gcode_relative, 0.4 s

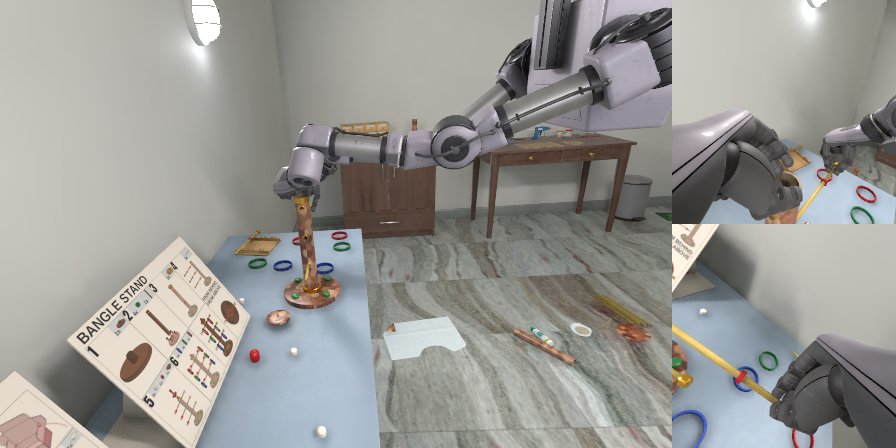R 715 -303 970, 0 -3 -100, 100 2 0, 3, tips 15 37 125, 21 54 126, 5 55 125, -12 43 56, -28 40 50. L 704 -85 1096, -20 -68 -71, -86 47 -21, 23, tips 16 -28 125, 22 -66 125, 5 -65 125, -11 -40 66, -27 -38 60. Base. Camera 550 919 1380, 6 -93 -36, -100 -3 -7

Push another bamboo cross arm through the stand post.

T1 G91 G1 X-0.4 Y0.6 Z0.0 A0.3 B0.1 C0.3 S0.0
T2 G91 G1 X-2.1 Y0.0 Z-4.9 A0.0 B0.0 C0.0 S23.1
T2 M100 (thumb) -1.0 0.5 -0.2
